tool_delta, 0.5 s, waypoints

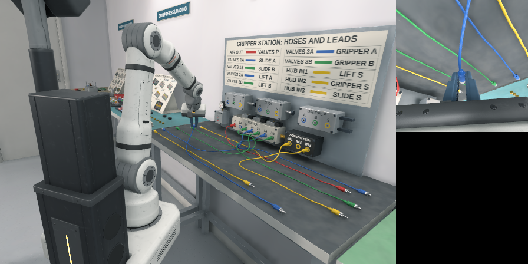R -13 323 1167, 3 87 50, -100 -1 7, 11. Base. Camera 408, 1 30 95, 100 -2 0

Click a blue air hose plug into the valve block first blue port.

R475380496534499558489
